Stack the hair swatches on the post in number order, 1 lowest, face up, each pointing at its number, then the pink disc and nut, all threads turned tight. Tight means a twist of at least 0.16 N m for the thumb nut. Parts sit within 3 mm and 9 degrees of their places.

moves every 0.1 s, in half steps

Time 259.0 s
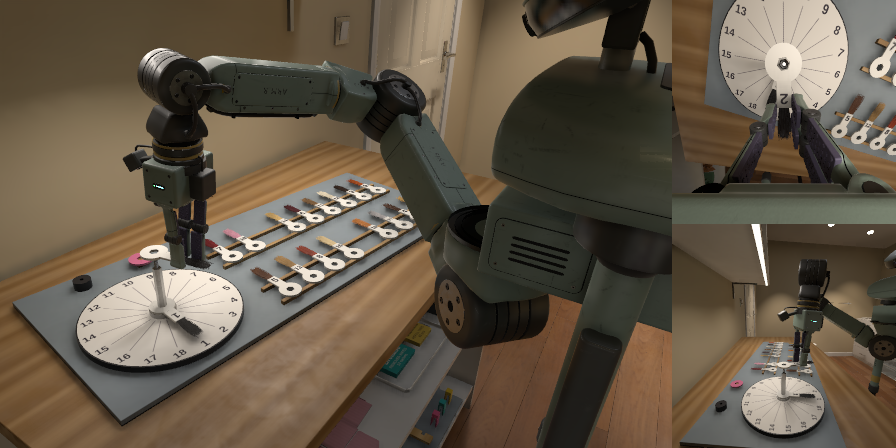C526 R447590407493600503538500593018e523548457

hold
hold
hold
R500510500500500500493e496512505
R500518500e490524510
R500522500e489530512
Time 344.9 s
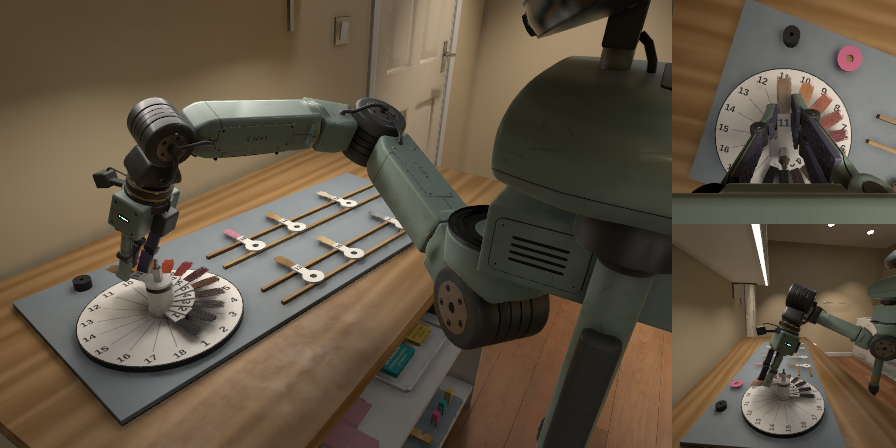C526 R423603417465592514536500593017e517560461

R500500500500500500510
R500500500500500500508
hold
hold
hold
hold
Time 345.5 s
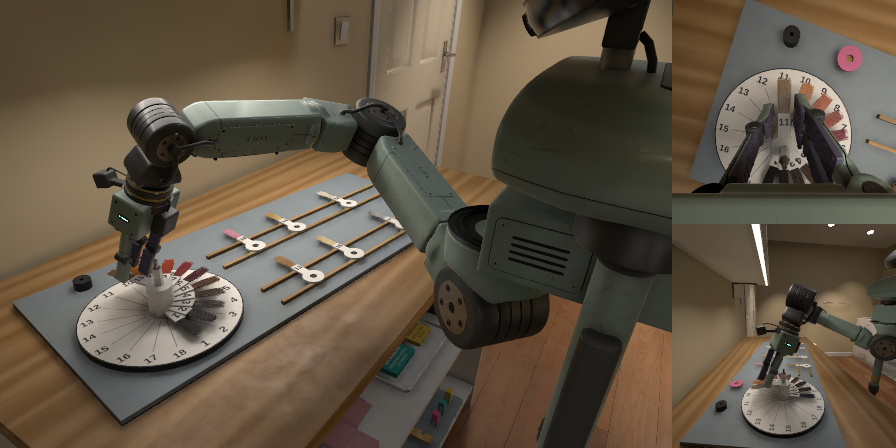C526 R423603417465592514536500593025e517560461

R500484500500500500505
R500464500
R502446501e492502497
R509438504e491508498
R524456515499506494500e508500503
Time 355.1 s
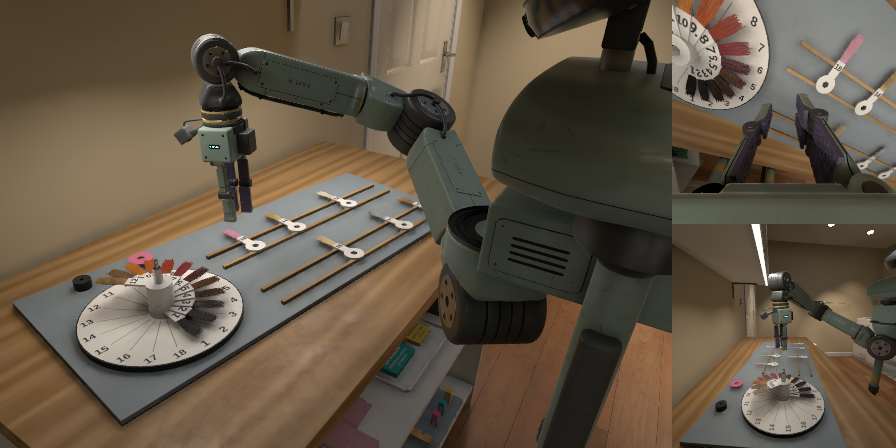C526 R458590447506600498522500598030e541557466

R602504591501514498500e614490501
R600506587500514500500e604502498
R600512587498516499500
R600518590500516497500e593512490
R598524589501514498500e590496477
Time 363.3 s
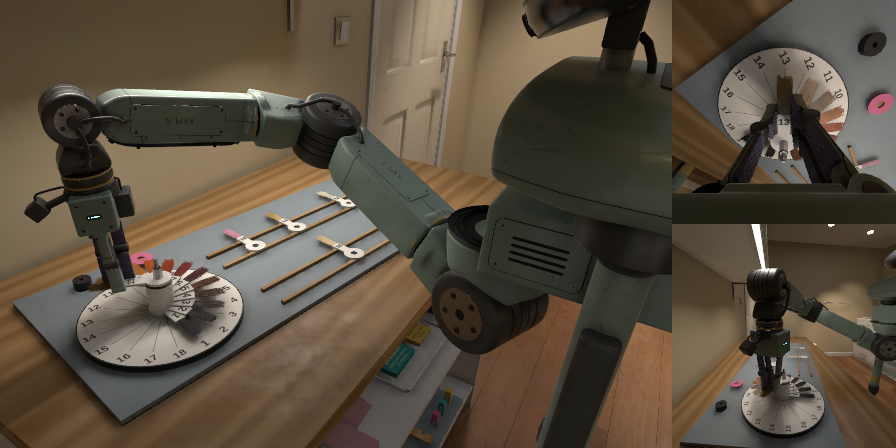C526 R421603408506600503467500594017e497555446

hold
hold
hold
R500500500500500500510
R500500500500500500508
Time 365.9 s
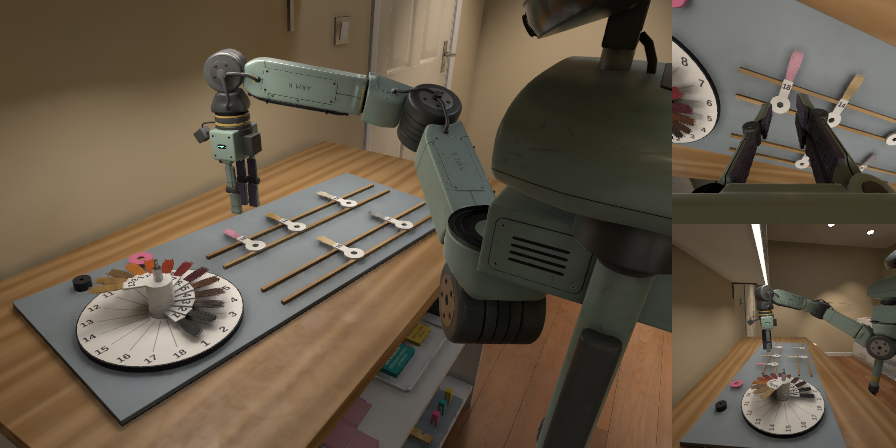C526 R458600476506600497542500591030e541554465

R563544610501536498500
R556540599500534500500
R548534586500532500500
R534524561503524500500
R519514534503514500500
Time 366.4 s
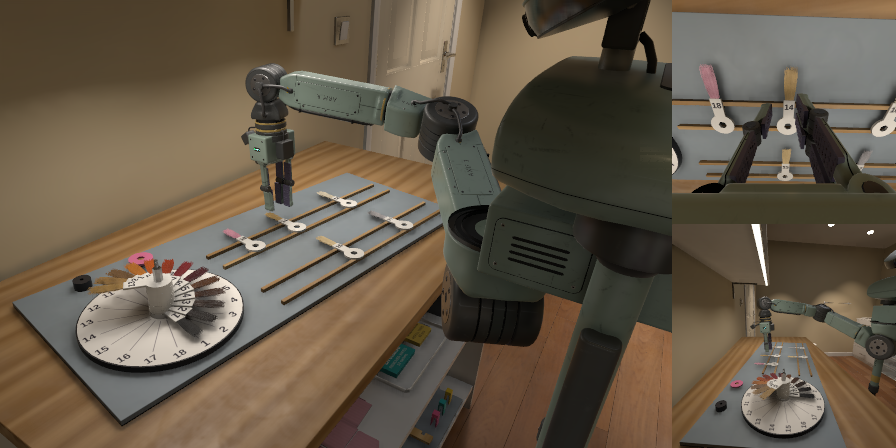C526 R471609498505600495565500576030e551560468

R508506516
hold
hold
R500500500500500500500
hold
hold
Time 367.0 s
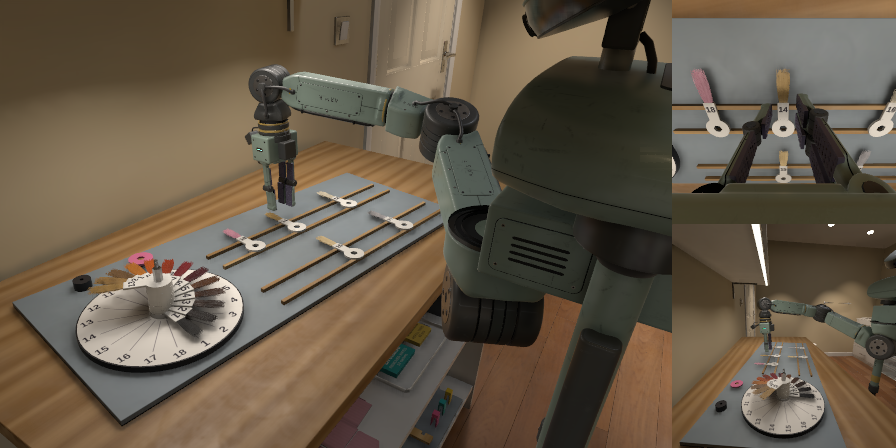C526 R472610500505600495566500575030e551560468

hold
R497508500
R497518500
R497528500
R500532500
R501528498
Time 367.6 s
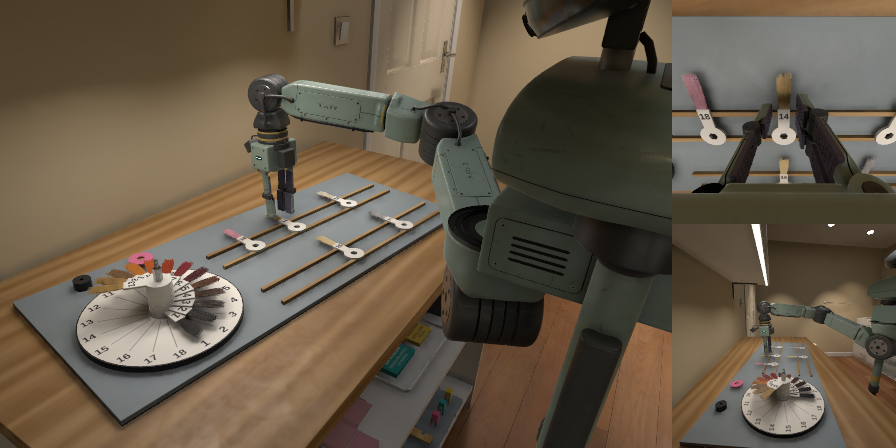C526 R471614500505600495566500575030e551563469

R501520498
R501510498
R503506500500500500487
R502502501
hold
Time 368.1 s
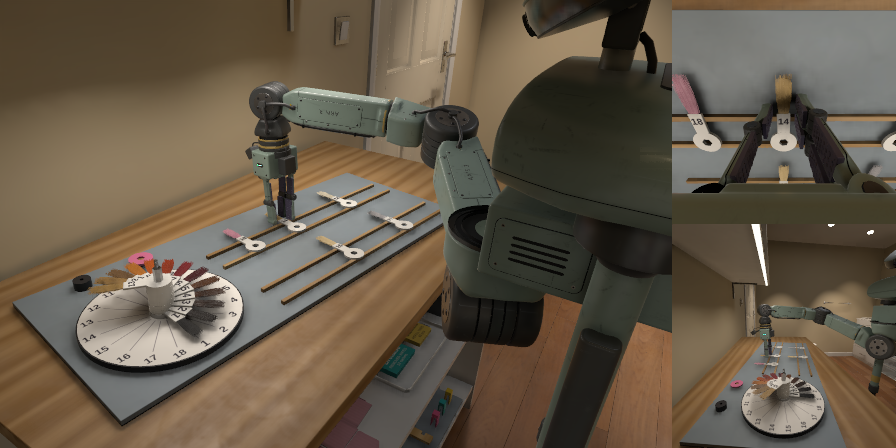C526 R472618500505600495566500575026e552564470

hold
hold
hold
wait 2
R498484496500498500500
R496462489500494500500
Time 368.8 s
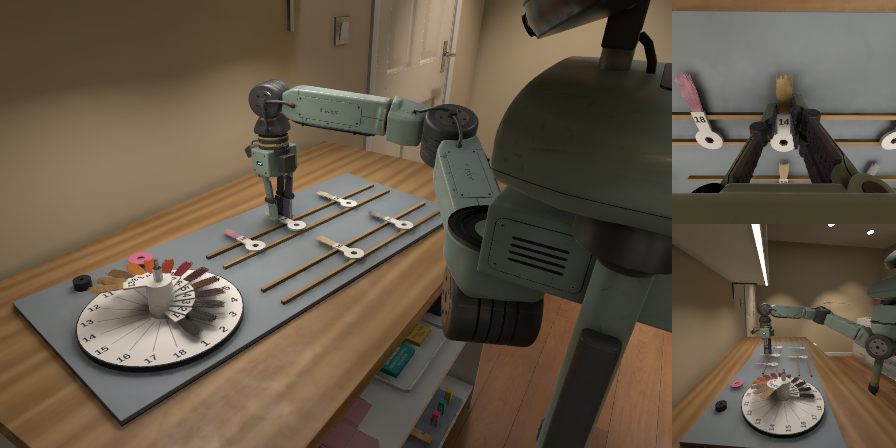C526 R471616499505600495566500576018e552563470

R484430471500484500500
R471404448500474500500
R458400419500464500500
R450414400500456500500
R442442387498452499500
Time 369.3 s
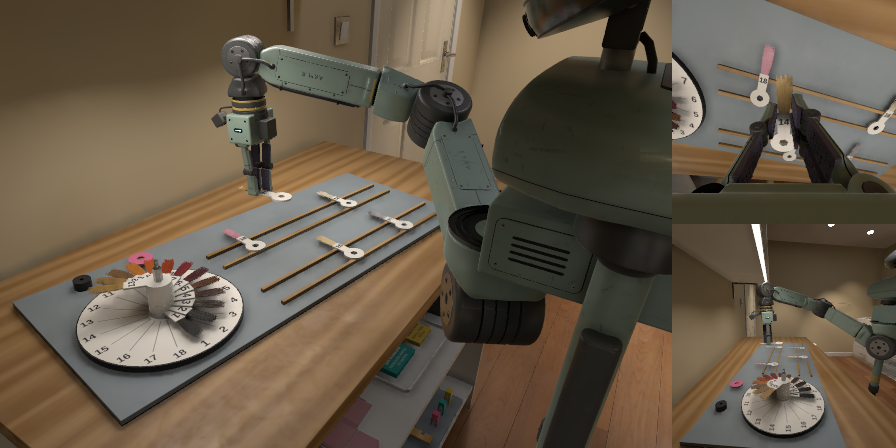C526 R463594482506600497543500590018e545553465

R441472386498454499500
R440492383498454499500
R439498382500454500500
R441500386500456500500
R442502384500454500500
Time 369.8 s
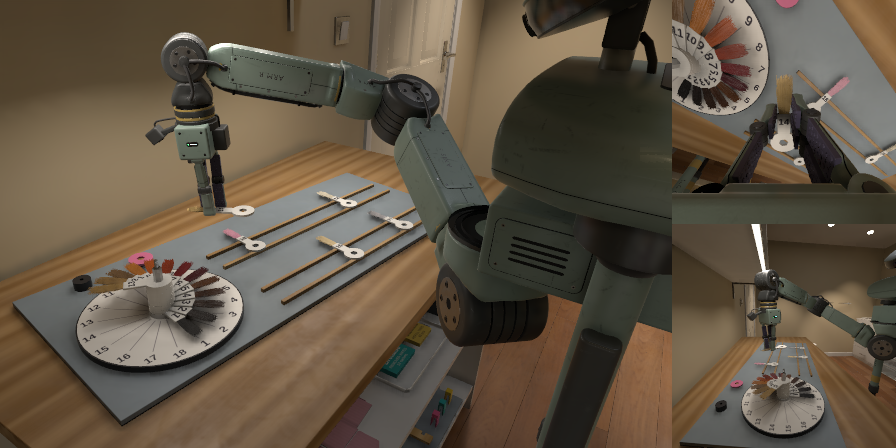C526 R445591448507600501497499600018e530550461

R440502383497452500500
R441500386497454500500
R441500386499456502500
R442500387500456500500
R448500396500456500500
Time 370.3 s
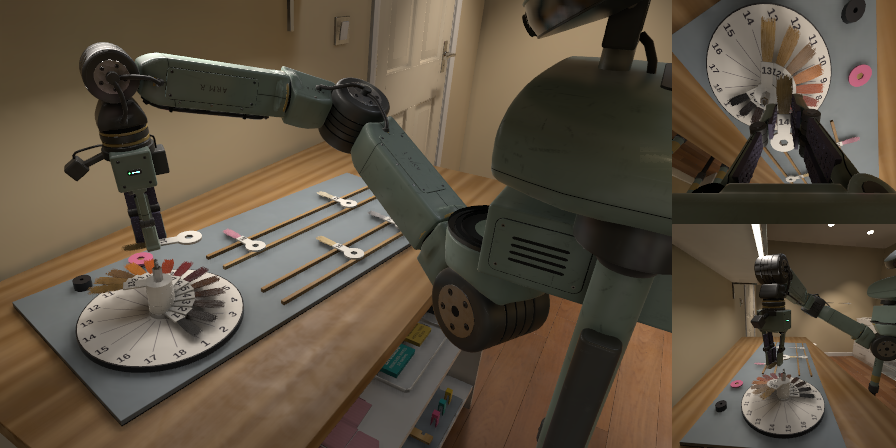C526 R429591416507600503455500589018e508550451

R453500410499458502500
R467500438499470502500
R482500461499480502500
R492500484
hold
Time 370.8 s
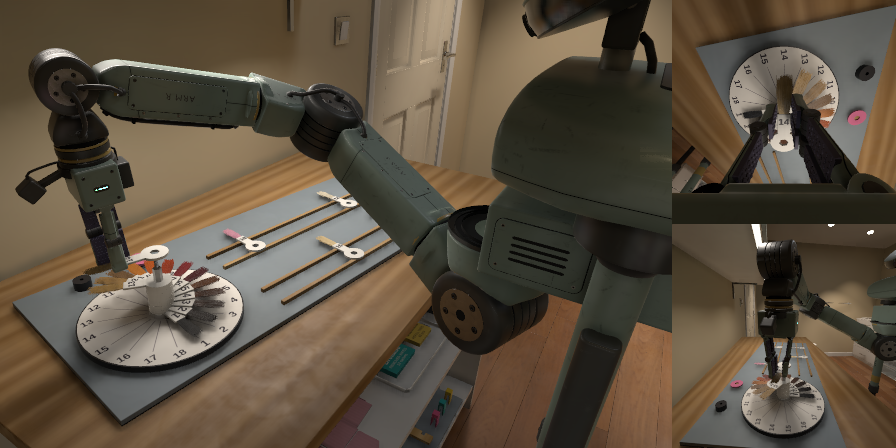C526 R423591404506600504438500578018e497551443

R500500500500500500500
hold
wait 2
R499508502500498500494
R500518500
R502524501500498500494
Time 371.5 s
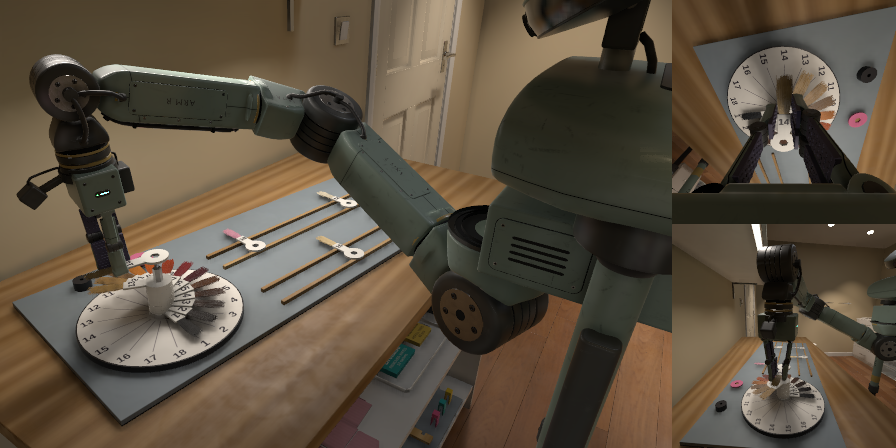C526 R423593404506600505437500577018e497552443

R500524500
R500520500
R500516500
R500516500
R500518500
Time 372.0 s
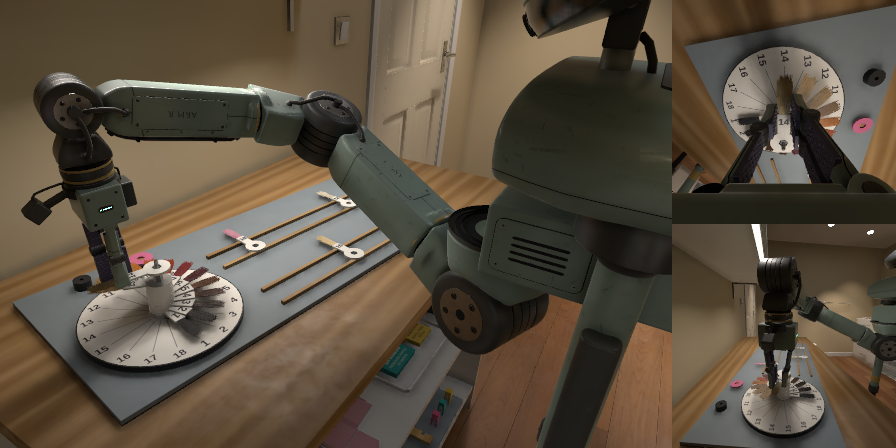C526 R423598404506600505436500577017e497554445

R500520500
R500518500
R500514500
R500508500
hold
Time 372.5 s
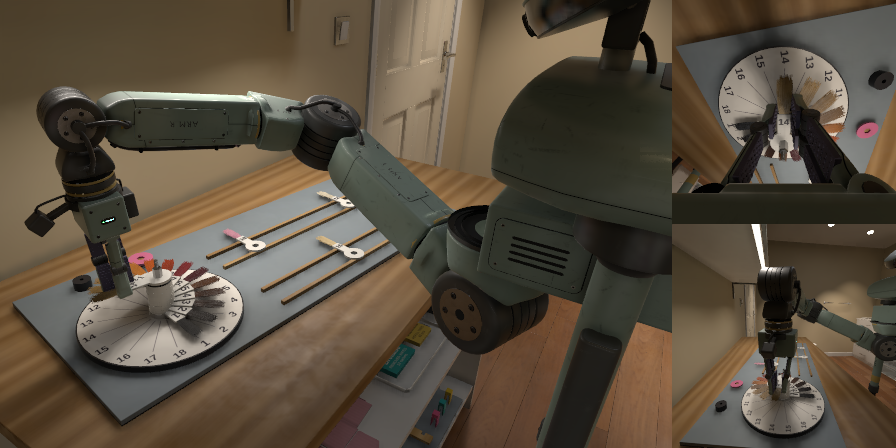C526 R423602404505600505436500577017e497556446

hold
hold
R500500500500500500510
R500500500500500500508
hold
hold
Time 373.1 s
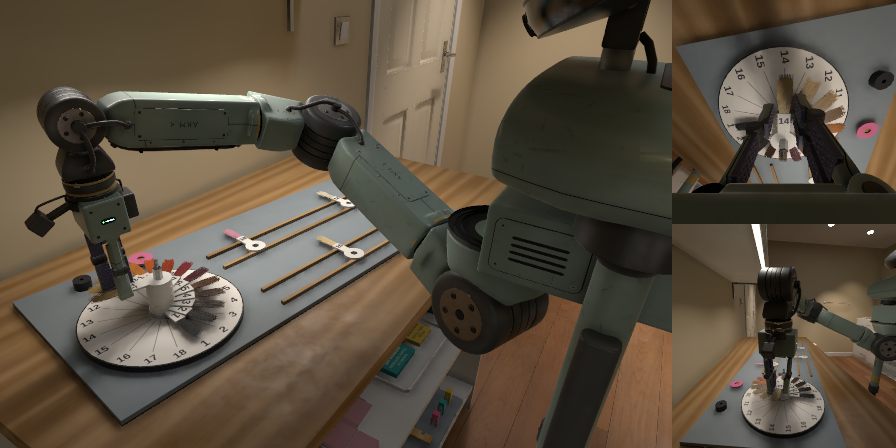C526 R423602404505600505436500577025e497556446

hold
hold
R500482500500500500505
R502464501
R503448502500502500500
R507446508499506502500
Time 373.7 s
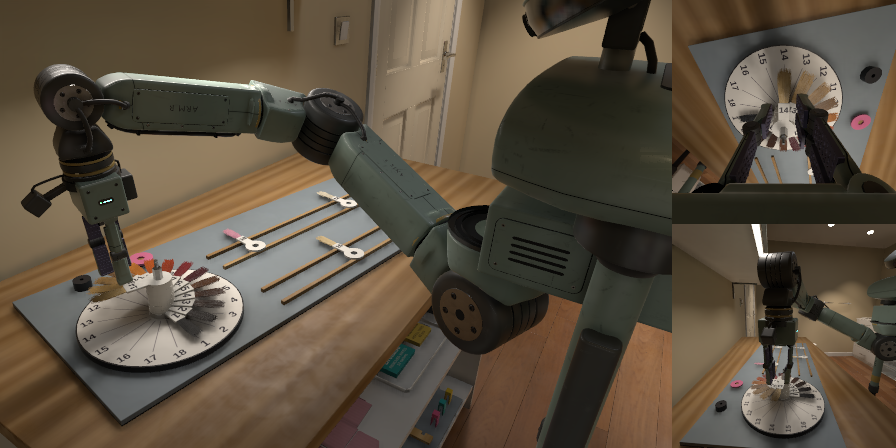C526 R424595404505600504437500578030e497553445

R523462520500516500500
R542486537500526500500
R564498558500536500500
R584500575500544500500
R595498584500548500500
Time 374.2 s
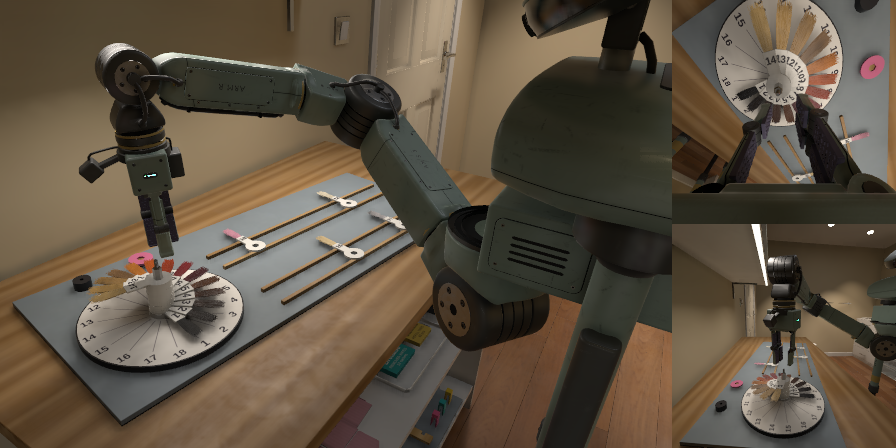C526 R437590416505600503460499591030e513549453

R596500585500548497500
R598506583500546497500
R598514586500546497500
R600522587498548499500
R600532587498548499500
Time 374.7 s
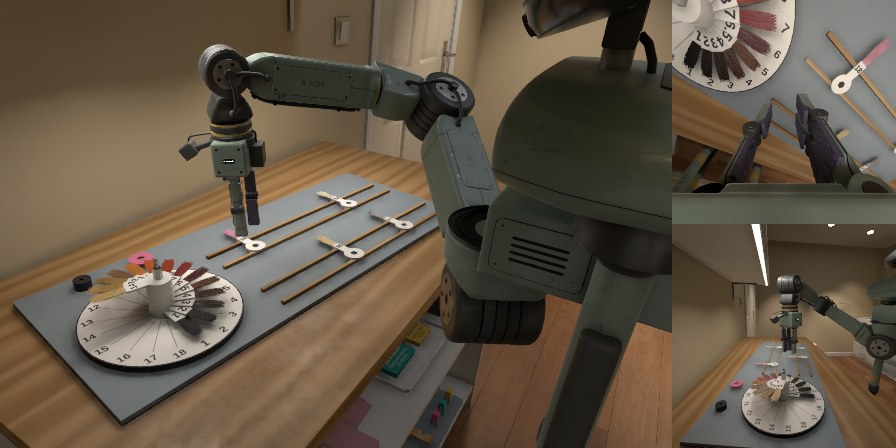C526 R466594441506600499507500600030e545549463

R596538585500546497500
R596542585501546498500
R598544586501546498500
R595544584500546497500
R585540574500544497500
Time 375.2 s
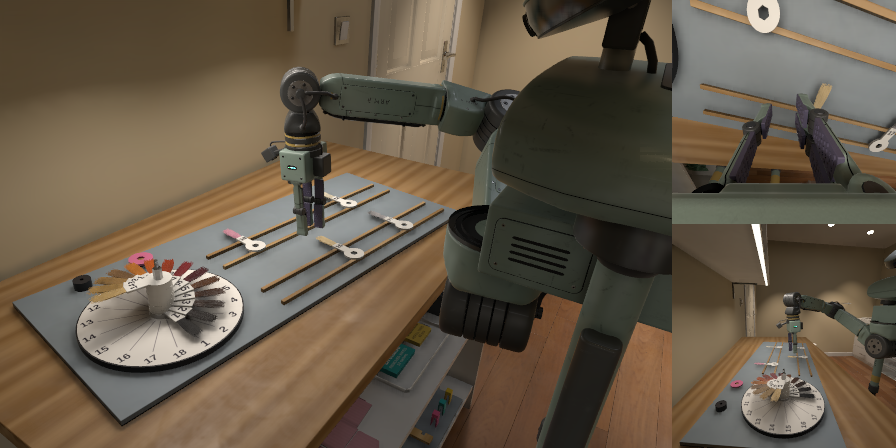C526 R492605464506600496548501587030e575555463

R572534561501540498500
R551522546502532501500
R531514528500520500500
R515506514501510498500
hold
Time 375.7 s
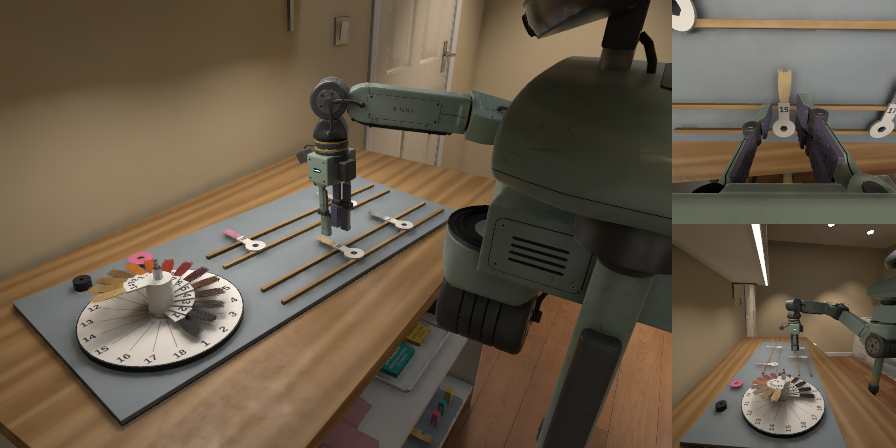C526 R502610473505600495566500575030e587558460

hold
hold
hold
R499510502
R499520502
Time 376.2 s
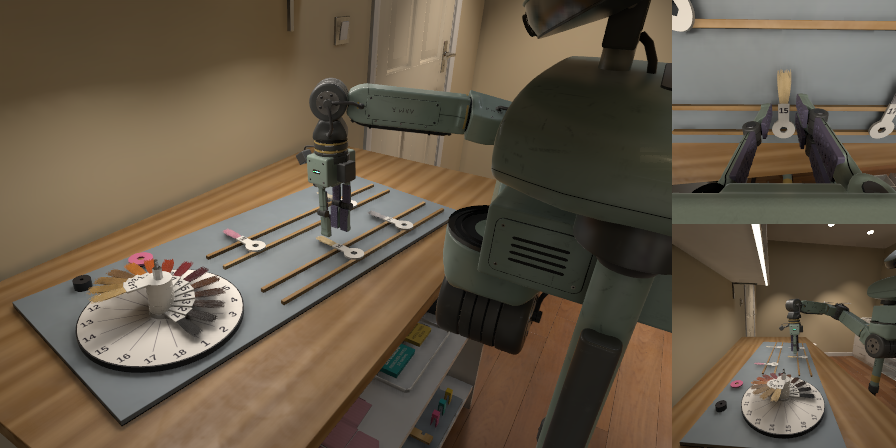C526 R501610473505600496566500575030e587558460

R499528502
R500532500
R501528498
R501520498
R501512498
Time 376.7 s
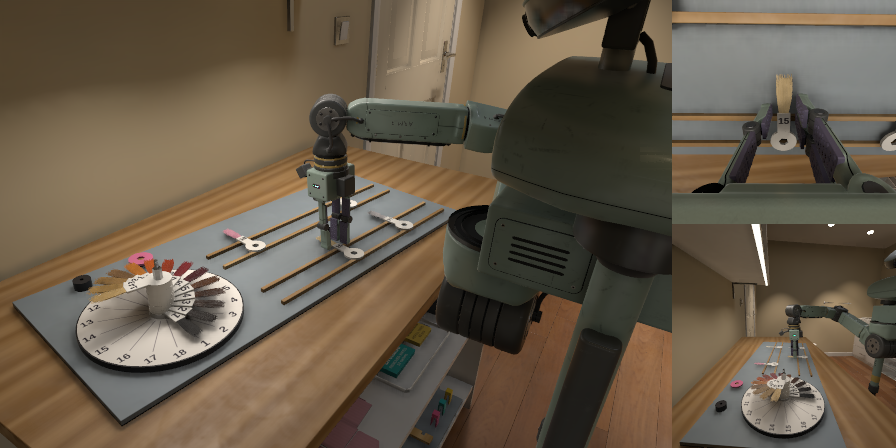C526 R501618473505600496566500575030e587561461

R500506500500500500487
R500502500
hold
hold
hold
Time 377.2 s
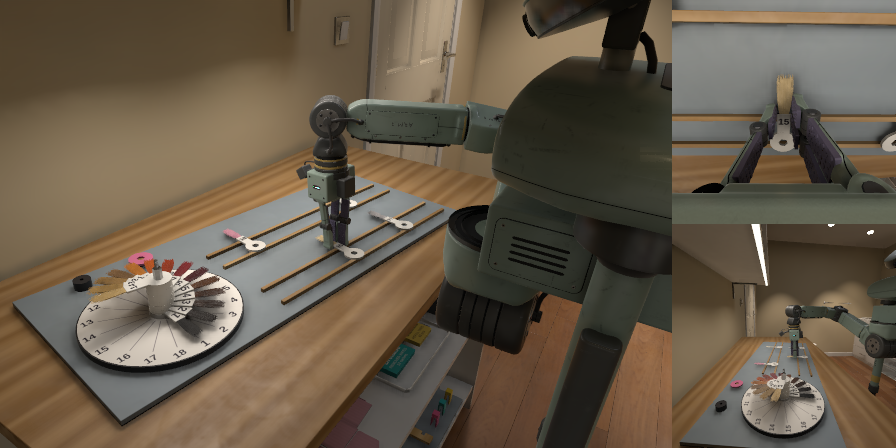C526 R502618473506600496566499575018e587561461

hold
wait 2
R497484498499498502500
R492462491499494502500
R477430478500482500500
R459406462500468500500
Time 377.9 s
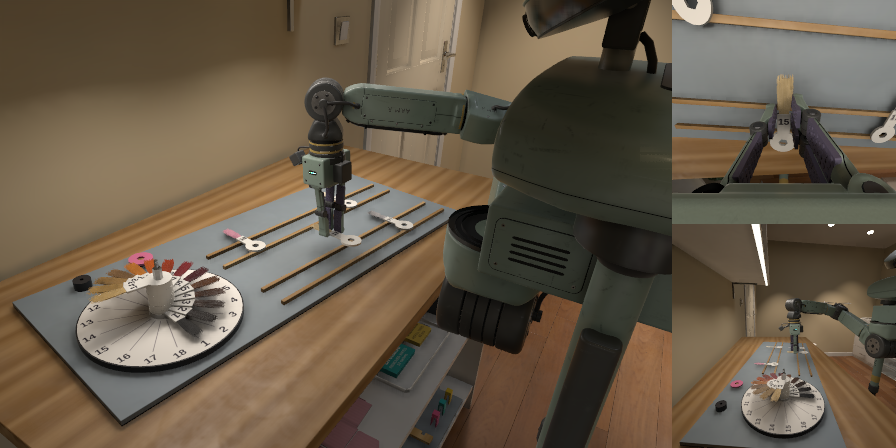C526 R498607470505600496558500581018e585558461

R439402442500454500500
R422412424501444498500
R412444417500442497500
R407470410498440499500
R409492412500442500500
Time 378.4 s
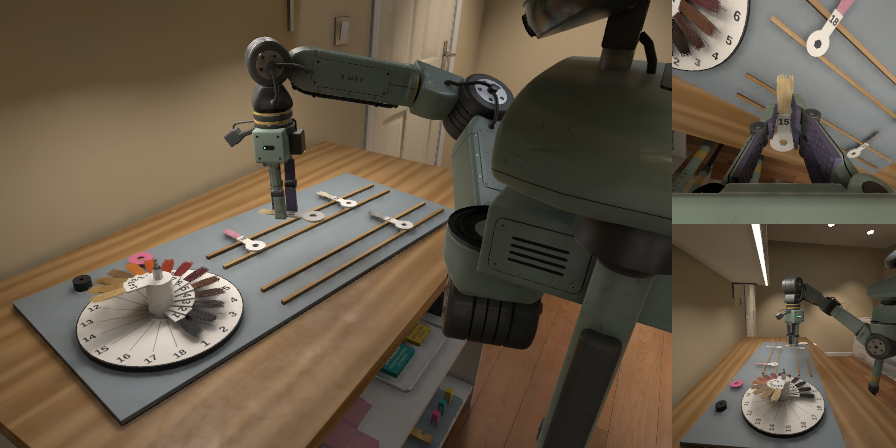C526 R476591448507600500510500599018e561549463

R409498412499442502500
R407500410499440502500
R408500413499442502500
R408500413500442500500
R408502413500442500500
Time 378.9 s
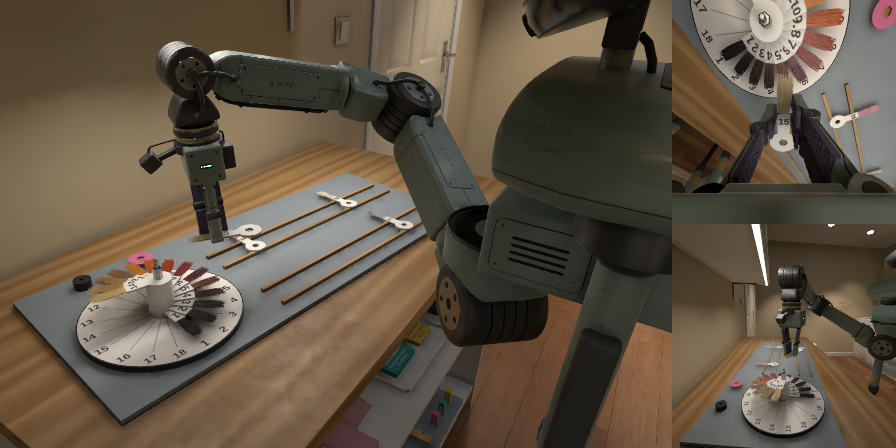C526 R451590424507600503456500590018e530549460

R409502412499442502500
R411502416500444503500
R417500420500444503500
R429500432499448502500
R449502454499460502500
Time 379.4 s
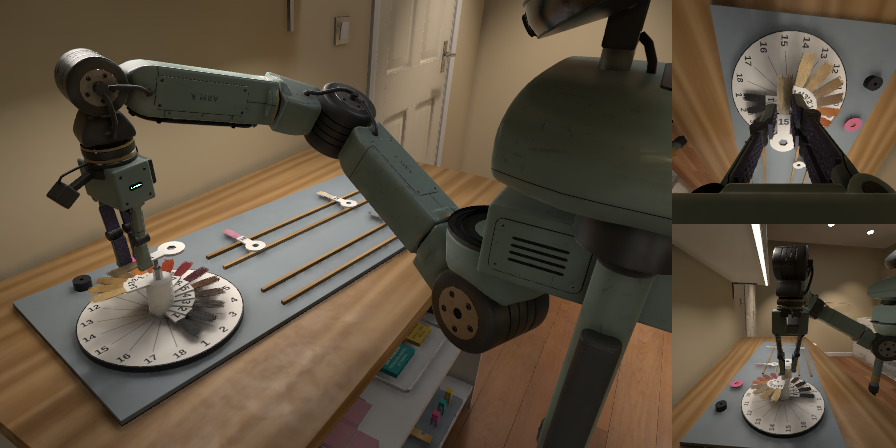C526 R430590403505600506418501557018e502551448

R469502474500474503500
R484502491
hold
R499500502499500502500
hold
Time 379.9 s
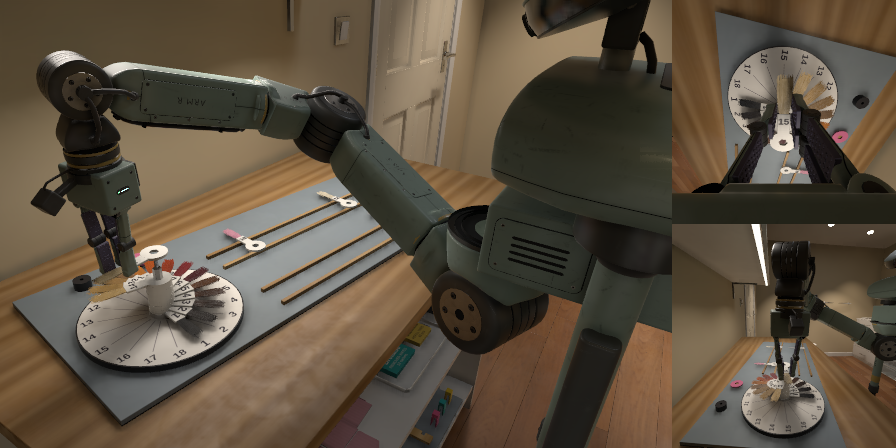C526 R427591401503600506413499550018e498552445

R502500501
hold
hold
hold
R500508500500500500493
R500518500
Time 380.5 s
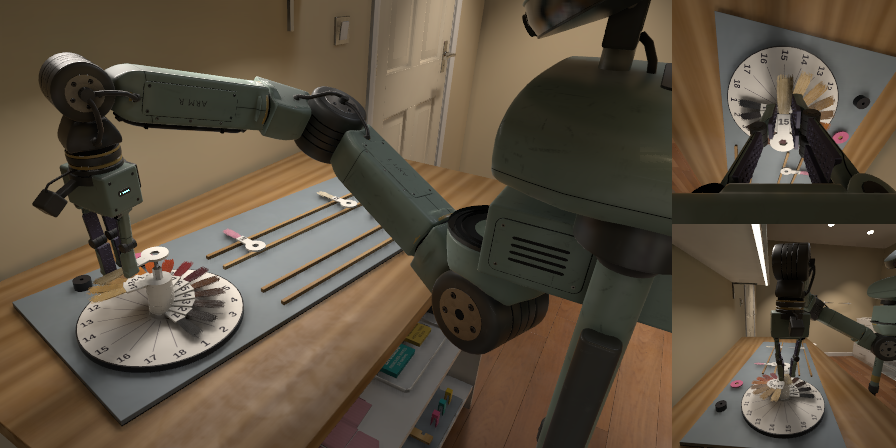C526 R427592401503600506413499550018e498553445

R500524500
R498522499
R498520499
R500516500
R502516501
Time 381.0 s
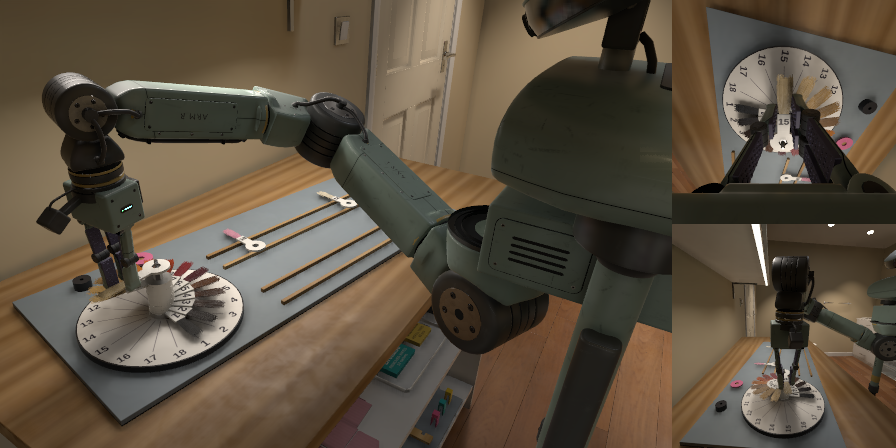C526 R427597401503600506413499550017e498555447

R500518500
R500516500
R500512500
R500508500
R500506500
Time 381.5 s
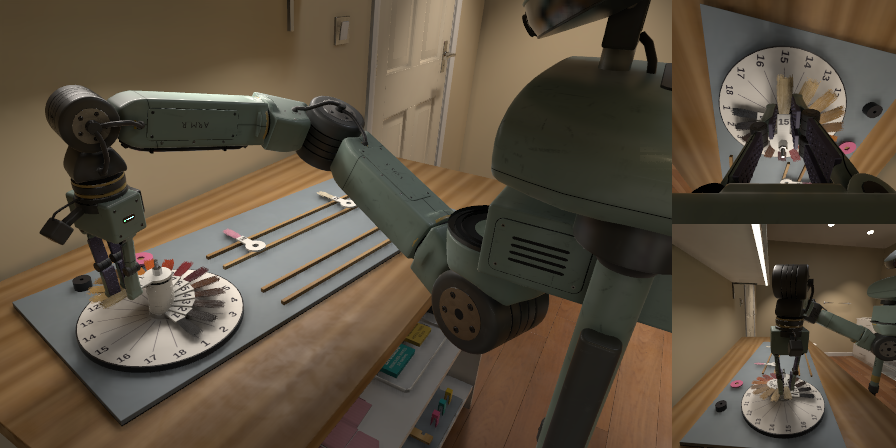C526 R427601401503600506413499550017e498557447

hold
hold
hold
R500500500500500500510
R500500500500500500508
hold
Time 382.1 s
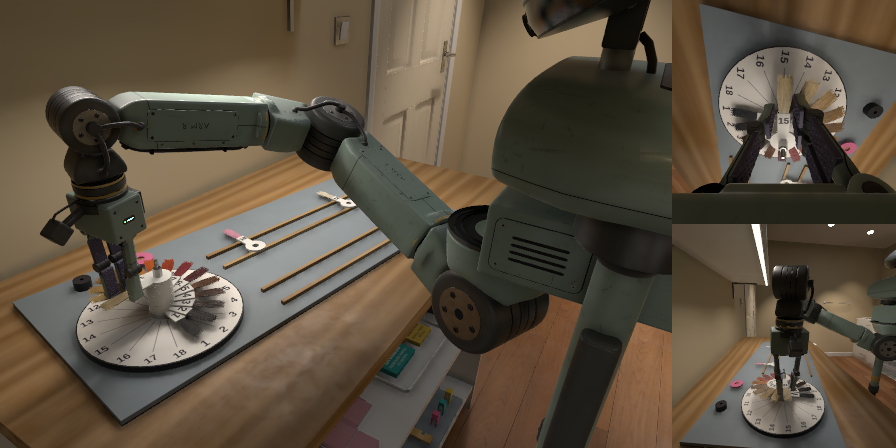C526 R427601401503600506413499550023e498557448

hold
hold
hold
R500484500500500500505
R500466500
R502452501
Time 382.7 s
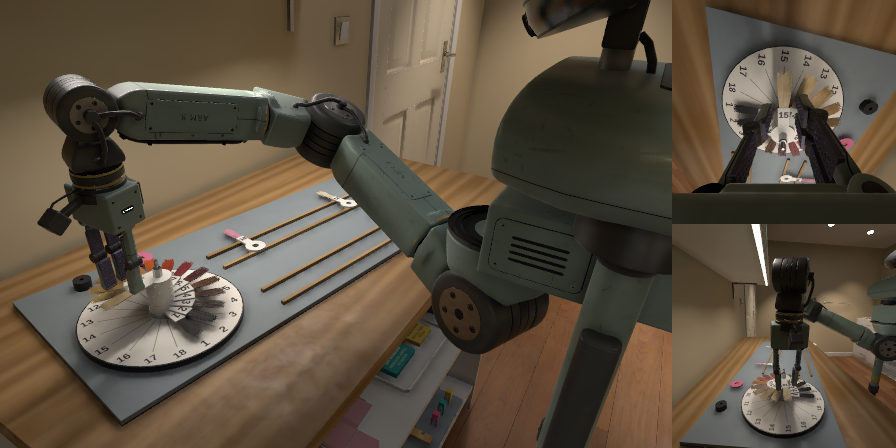C526 R427596401503600506413499550030e498555447

R504450508500504500500
R517466528501514498500
R529488552501524498500
R543498580500534500500
R556500602500540500500
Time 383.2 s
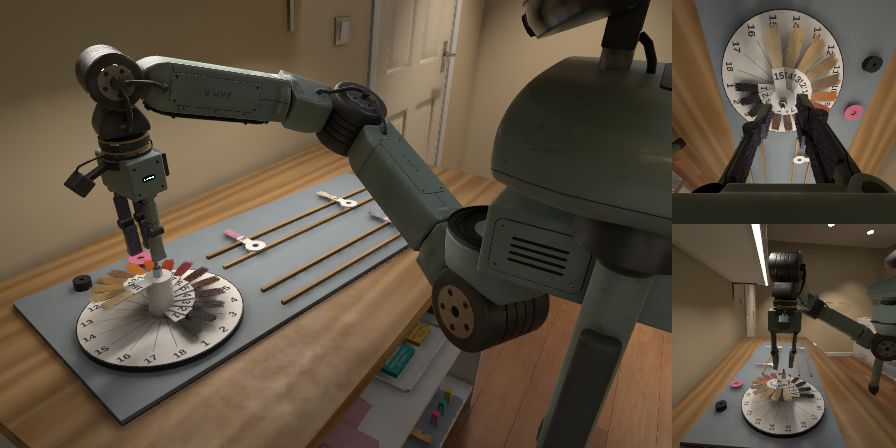C526 R435590415504600506426499567030e507552451

R563500610500542500500
R563500612498542499500
R563500612498542499500
R565500616501544498500
R565502614501542498500
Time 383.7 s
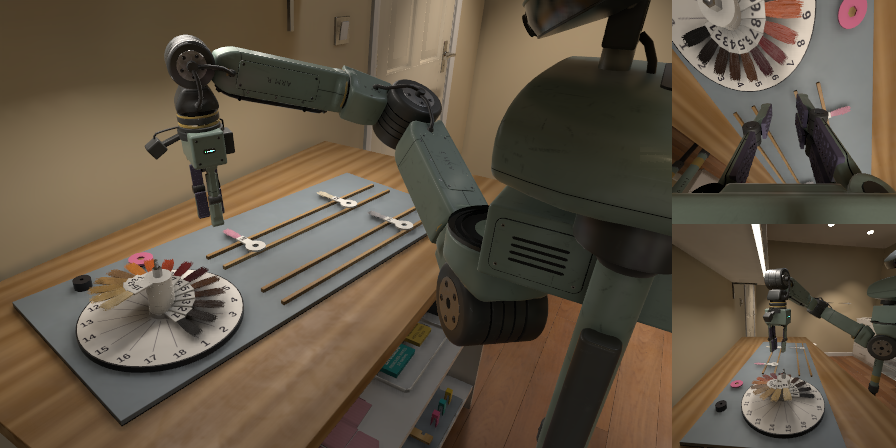C526 R452590446506600503458499591030e531552462

R565504616501542498500
R563510612501542498500
R565516616501544498500
R565524616500542500500
R565528616500542500500
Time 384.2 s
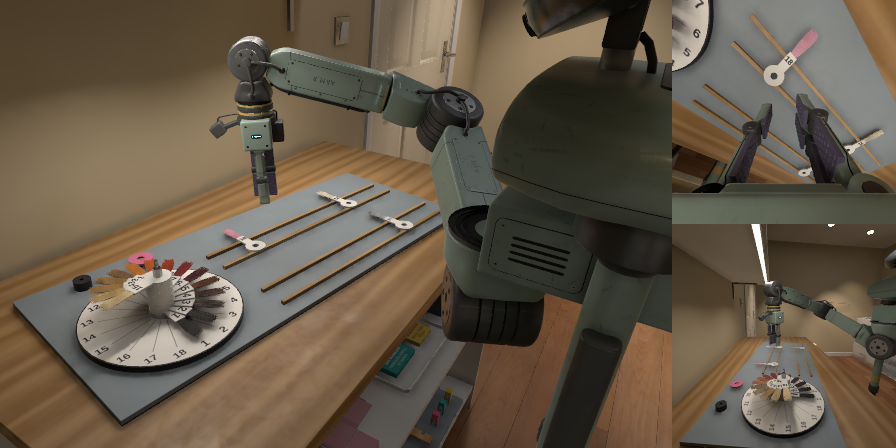C526 R470595477507600500497500600030e551555466

R564532615501542498500
R562532614501542498500
R562532614501542498500
R564530615502542501500
R563530612502542501500
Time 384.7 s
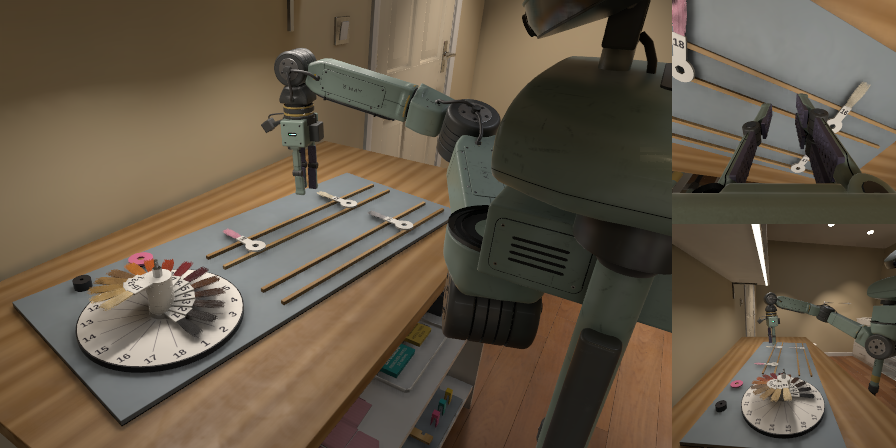C526 R487603508506600497536501593030e560561468

R565532614503544500500
R556528602503540500500
R548524589503536500500
R533516562503528500500
R517510538501518498500
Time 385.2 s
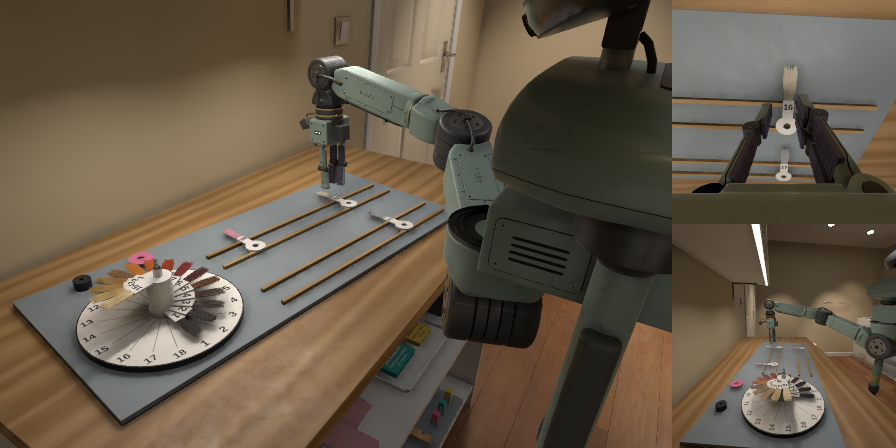C526 R500610531505600495565501576030e558566470

R505504516501508498500
hold
hold
hold
hold
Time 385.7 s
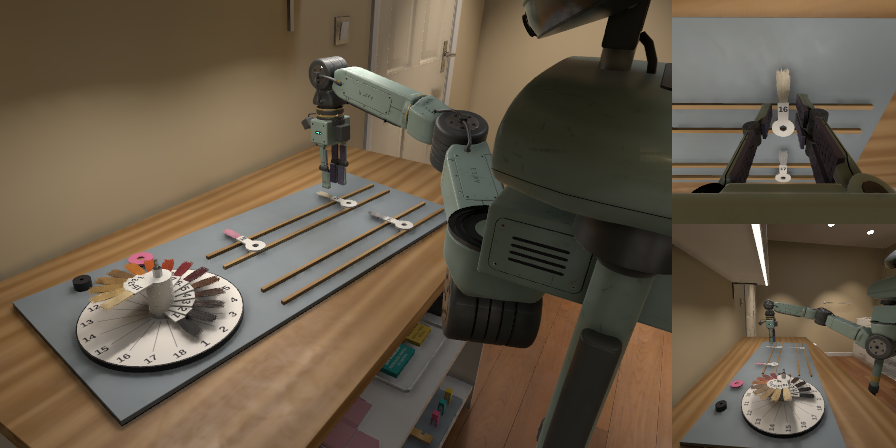C526 R500610532505600495566500575030e557566470

R497510500
R497520500
R497528500
R498530499502498501500
R501526498
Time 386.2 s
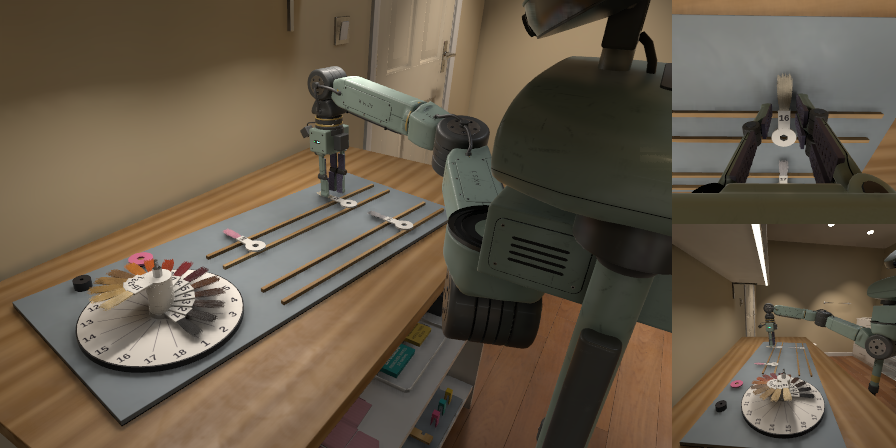C526 R500615532505600496566500575030e558568471

R501520498500500500500
R500512500
R500506500500500500487
hold
hold
